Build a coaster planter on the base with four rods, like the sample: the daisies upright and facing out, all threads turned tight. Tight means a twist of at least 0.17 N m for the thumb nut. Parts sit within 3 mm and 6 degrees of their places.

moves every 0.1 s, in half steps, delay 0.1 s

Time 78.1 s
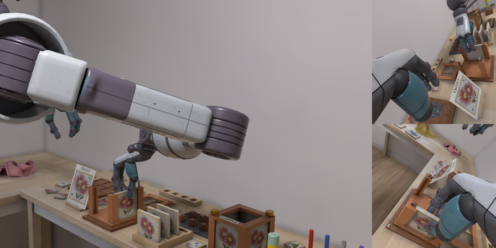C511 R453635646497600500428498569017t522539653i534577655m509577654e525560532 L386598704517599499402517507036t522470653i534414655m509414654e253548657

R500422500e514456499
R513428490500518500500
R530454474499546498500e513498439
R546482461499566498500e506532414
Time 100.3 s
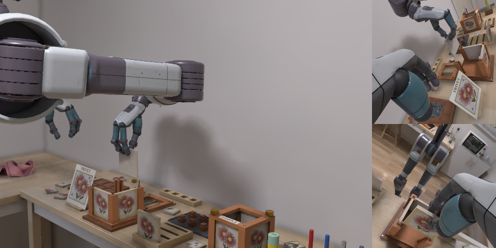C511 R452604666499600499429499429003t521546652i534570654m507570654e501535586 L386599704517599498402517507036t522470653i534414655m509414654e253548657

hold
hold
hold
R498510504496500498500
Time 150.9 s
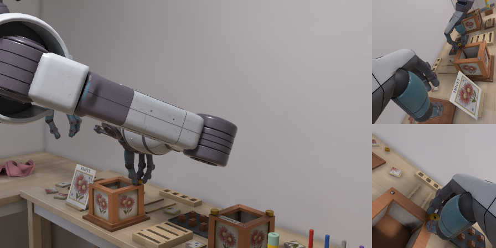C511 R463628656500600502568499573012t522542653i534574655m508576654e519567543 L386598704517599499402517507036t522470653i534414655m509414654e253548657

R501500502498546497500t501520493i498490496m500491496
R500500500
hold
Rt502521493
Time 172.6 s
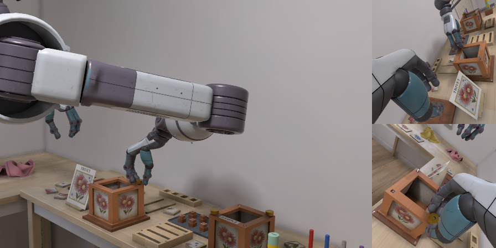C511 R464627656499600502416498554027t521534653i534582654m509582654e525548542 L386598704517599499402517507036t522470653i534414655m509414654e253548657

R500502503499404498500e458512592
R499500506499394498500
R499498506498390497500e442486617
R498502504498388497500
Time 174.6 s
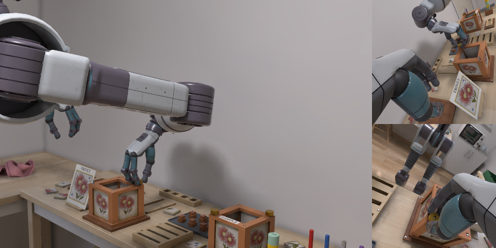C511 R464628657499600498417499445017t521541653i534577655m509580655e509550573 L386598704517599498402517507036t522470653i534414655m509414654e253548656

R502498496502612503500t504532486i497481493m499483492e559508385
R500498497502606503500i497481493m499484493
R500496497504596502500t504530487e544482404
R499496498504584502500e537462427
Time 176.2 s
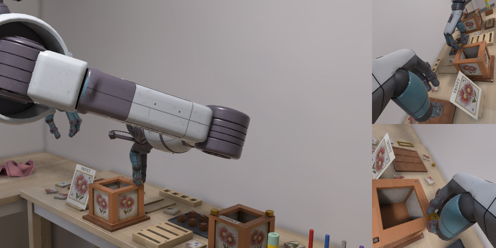C511 R463628655500600501498499600012t522543652i534574655m508576654e524562532 L386598704517599499402517507036t522470653i534414655m509414654e253548656

R498498504500608497500
R498498504500610497500e437558591
R500498503499584496500e452526581
R501496502499542496500
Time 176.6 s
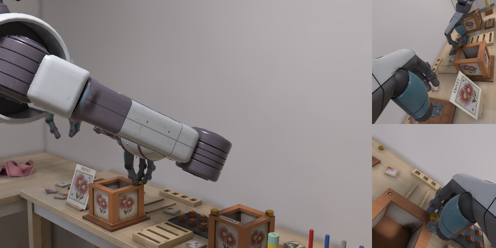C511 R463628656500600502573499568012t521543652i534574654m508576654e513577545 L386598704517599499402517507036t522470653i534414655m509414654e253548657

hold
hold
hold
Rt501512497i499494498m500495498
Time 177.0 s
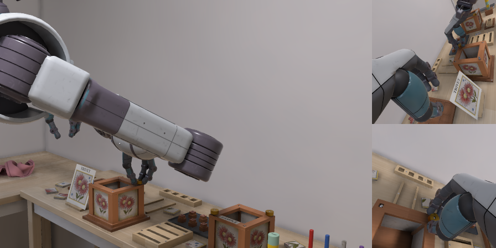C511 R463628656502600502585498553012t521542652i534573654m508576654e510578550 L386598704517599499402517507036t522470653i534414655m509414654e253548657

R502498503497496500500t499500500i500499500m500500501
Rt500499500i500501500m500501500
R503498500500492500500
R503500500500484500500t500501499i500502500m500501499
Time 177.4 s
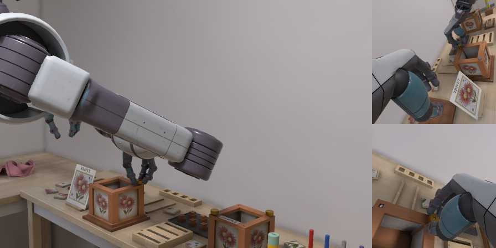C511 R463628656502600501584498554015t520539653i535574655m508576655e510578550 L386598704517599499402517507036t522470653i534414655m509414654e253548657

R502500499500472500500t500501499i500502500m500502500e522478480
R502498499500440500500t500497499i500506500m500505500
R502498499498410501500t500496500i500506500e557442430
R502498496498396501500t500496500i499505500
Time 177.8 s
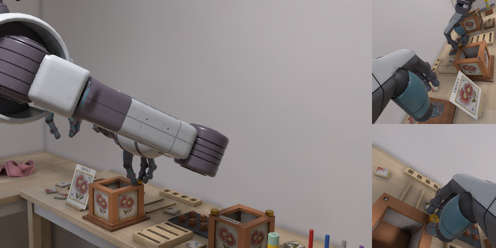C511 R463628657502600501569497573020t521538653i534577654m508579654e515573545 L386598704517599498402517507036t522470653i534414655m509414654e253548657

R502500496500396503500t501497500e549426436
R502500496501406504500t501499500
R503498500501418504500m501500500
R500500500501426504500t500501501e522428498
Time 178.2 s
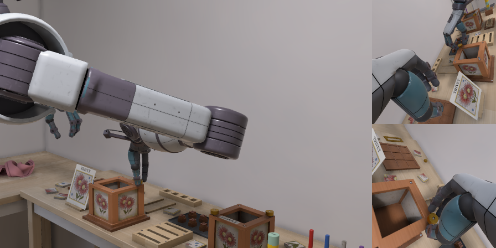C511 R463628656502600501511499599027t521534653i534582654m508582654e525558534 L386598704517599499402517507036t522470653i534414655m509414654e253548656

R501498502501434504500e517420515
R503498500500442503500
R504498502500444503500
R504498502500444503500
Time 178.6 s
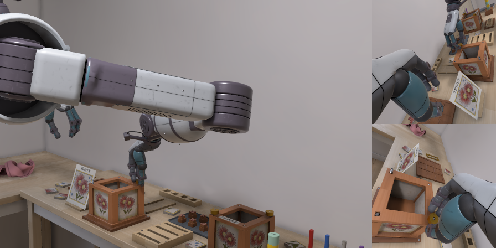C511 R463628656500600502456499590027t521534653i533582654m509582654e528544536 L386598704517599499402517507036t522470653i534414655m509414654e253548657

R502498503500444503500e489520519
R500498503498442501500e482560516
R498500501498440501500e475580520
R500502500498432501500
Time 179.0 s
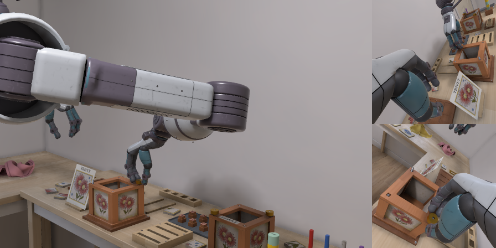C511 R464627656499600502423498564027t521534654i533582654m509582654e526548540 L386598704517599499402517507036t522470653i534414655m509414654e253548657

R502498503500420500500
R501498504500408500500
R498502504497400500500e453498606
R497502505497394500500
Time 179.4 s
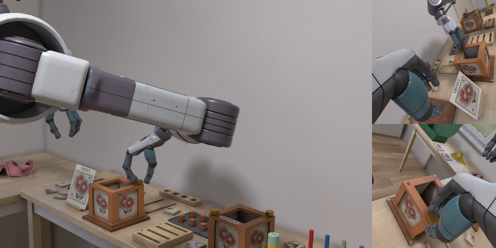C511 R464627656498600502401498512027t521534654i533582654m509582654e519557551 L386598704517599499402517507036t522470653i534414655m509414654e253548657

R499500506496392498500e441476615
R498502504496404498500
R498498504498444497500
hold
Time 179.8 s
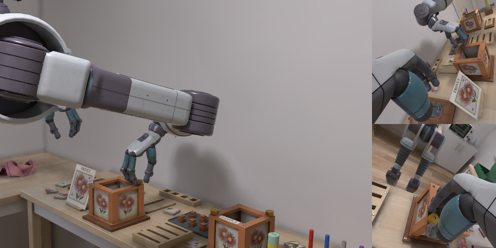C511 R464628657497600499419497441027t521534654i533582654m509582654e508554572 L386598704517599499402517507036t522470653i534414655m509414654e253548657

R503498498499498498500
hold
hold
Rt500503500i500498500m500498500
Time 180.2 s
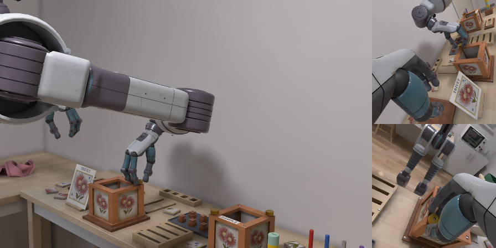C511 R464628656498600498424497435027t521534654i533582654m509582654e507553574 L386598704517599499402517507036t522470653i534414655m509414654e253548656

R500500503t500506500i500495500m500495500
hold
R502500499500504500500t500506500i500495500m500495500
R502500499500522500500t500505500i500495500m500501500e514500482
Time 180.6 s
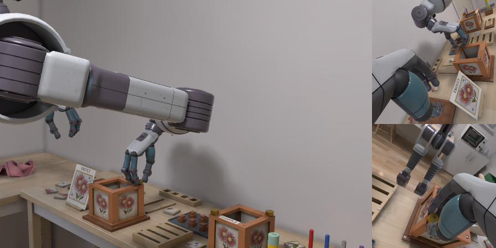C511 R464628657498600498424497435019t522539654i534578655m509579655e507553575 L386598704517599499402517507036t522470653i534414655m509414654e253548656

R502502499500546500500t500501500i500499500m500499500
R503502498502574499500t501513496i499495498m499493497e540512431
R502502496503594500500t503524491i498489496m499486495
R502500496501604502500t504527489i498487495m499486494e554512394
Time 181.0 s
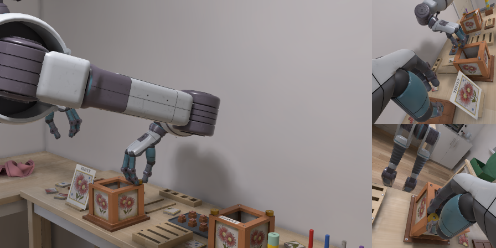C511 R464628657499600498408499462015t521541654i534576655m509578655e512555567 L386598704517599498402517507036t522470653i534414655m509414654e253548656

R499500496502604503500t503525490
R499498496504594502500i497486495m499486494e543496403
R499498498504586502500t503526490e537474420
R499498498504578502500t504527490i497486495m499486494e531460440
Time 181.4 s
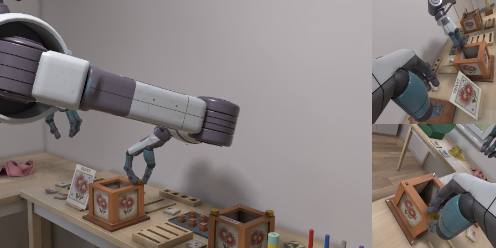C511 R464628656499600500406499533012t521543653i534575654m509577654e522556546 L386598704517599499402517507036t522470653i534414655m509414654e253548656

R499498498504570502500
R499498498501564502500
R497500500501560502500t503526490e507516464
R497498500503562500500e494572457
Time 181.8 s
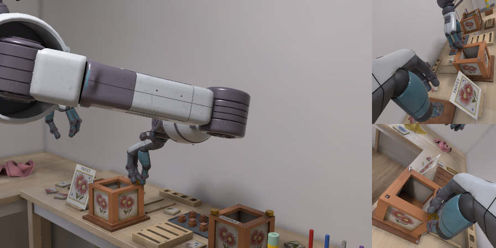C511 R464628656499600501436499577012t522543653i534575654m509576654e527548537 L386598704517599499402517507036t522470653i534414655m509414654e253548656

R497498500503566500500t502525491i498487496m500488495e482594458
R497500500502568499500
R497498500502572499500t502524491m500489495
R496500501502578499500t502523492i497488496
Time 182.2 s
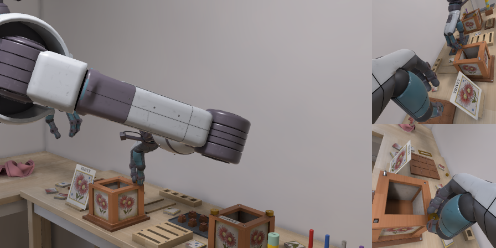C511 R463628656499600501478498598012t522543653i534575654m509576654e524563529 L386598704517599499402517507036t522470653i534414655m509414654e253548656

R497500502500586497500t502522492m499489495
R497500502500596497500i497489496e451570551
R498500504500602497500t503521493m499490496
R498498504500602497500e440554585
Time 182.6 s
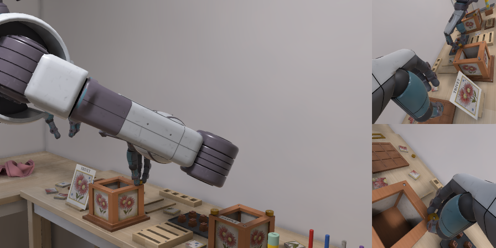C511 R463628656500600502539498592012t521543653i534575654m509576654e516578534 L386598704517599499402517507036t522470653i534414655m509414654e253548657

R498498504498586497500e450530582
R500498503498548497500
hold
hold
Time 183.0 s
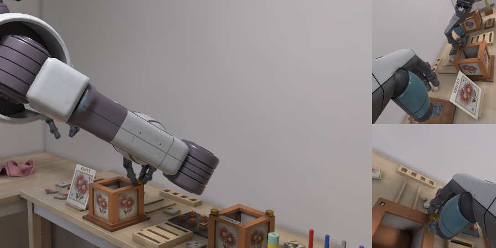C511 R462628656501600502583499555012t521542653i533575654m508576654e507586547 L386598704517599499402517507036t522470653i534414655m509414654e253548657

hold
R501498502499498498500t501513496i499494498m500494498
R502498503t500502500i500499500m500499500
R502498503499496498500t500499500i500501500m500501500
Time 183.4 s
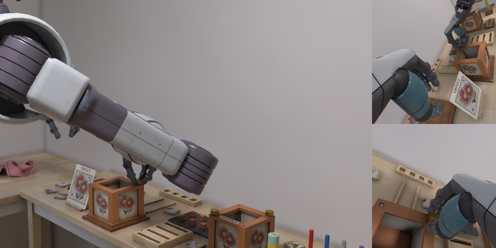C511 R463628656501600501584498555013t521542653i533575654m508576654e506586548 L386598704517599499402517507036t522470653i534414655m509414654e253548656

R501498502499494498500
R500500500499486498500t500501499i500502500m500501500
R500502500500472500500t500501499i500502500m500502500
R502500499498440501500t500498499i500504500m500505500e544460453
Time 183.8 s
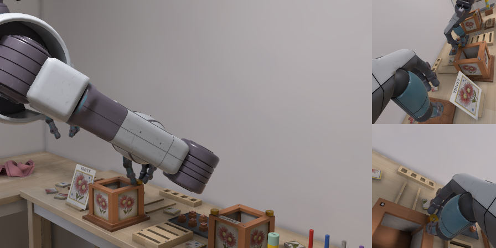C511 R463628657502600501581497559017t521539654i533576654m508577655e507585547 L386598704517599499402517507036t522470653i534414655m509414654e253548657

R502498496498410501500t500495499i500505500m500507499
R505498496500396500500t500494499e561430426
R503500495500396503500t500495500m501501500
R503498498500406503500t500499500
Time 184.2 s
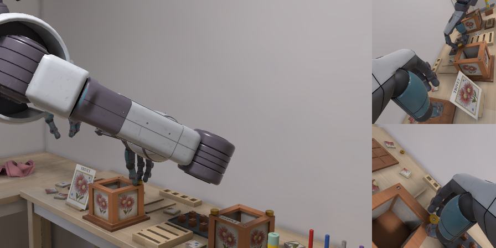C511 R463628656502600501536498593027t521534653i533581654m508583654e518574536 L386598704517599499402517507036t522470653i534414655m509414654e253548657

R503500500501416504500t500501501e534430481
R501500502501424504500m500499500
R503496500500432503500e521424514
R503498500500438503500
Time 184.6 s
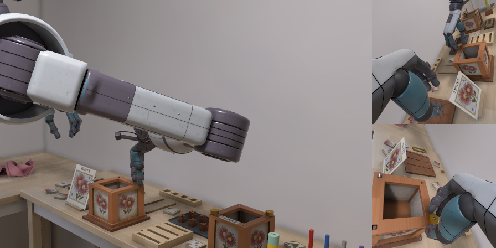C511 R463628656501600502473498596028t521533653i533582654m509582654e525559531 L386598704517599499402517507036t522470653i534414655m509414654e253548657

R504498502500438503500
R500502500497438502500
R501498502498436501500e490500536
R500498503500434503500e486502544
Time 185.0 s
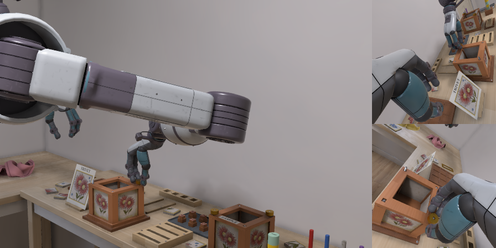C511 R464628656500600502434499575027t521534653i533582654m509582654e526551536 L386598704517599499402517507036t522470653i534414655m509414654e253548657

R500500503498426501500
R500500503497414500500
R500498503497404500500e458510592
R497500502497396500500
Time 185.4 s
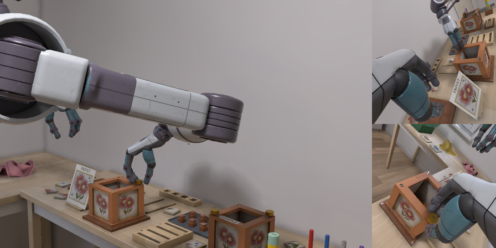C511 R464628656499600501405498530027t521534653i533582654m509582654e522554547 L386598704517599499402517507036t522470653i534414655m509414654e253548657

R498500504497394500500e445488612
R497504502496392501500
R497500502496408498500e448478592
R497496502496448498500
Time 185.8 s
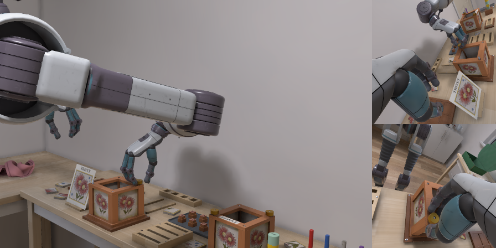C511 R464628657497600500411498455027t521534653i533582654m509582654e511553568 L386598704517599498402517507036t522470653i534414655m509414654e253548657

hold
hold
hold
R500500500t500503500i500498500m500498500
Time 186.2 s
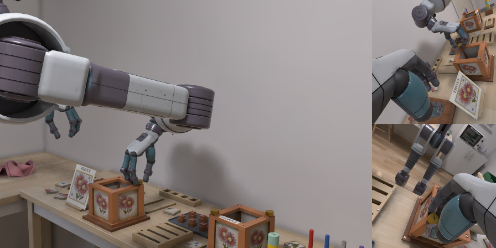C511 R464628657498600498423497436027t521534653i533582654m509582654e507551575 L386598704517599499402517507036t522470653i534414655m509414654e253548657

R499500498t500506500i500495500m500495500
Ri500491500
R502500499500504500500t500505500i500496500m500495500
R502500499500524500500t500502500i500495500m500501500
